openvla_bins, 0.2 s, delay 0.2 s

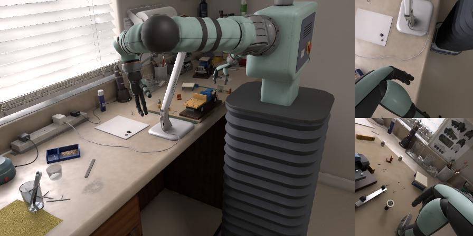R 233 -195 1638, -3 96 29, -90 -15 41, 29, tips 12 11 105, 13 68 105, 5 36 62. L -100 -45 986, 41 81 -41, 24 -53 -81, 81, tips 13 10 103, 18 -89 104, 3 -90 105. Base. Camera 612, -4 -90 -43

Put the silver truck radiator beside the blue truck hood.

128 128 128 127 128 128 94 128 128 128 128 128 128 128 128 128 128 128 128 128 128 128 255 128 128 128 128 128 128 128 128 128 128 128 128
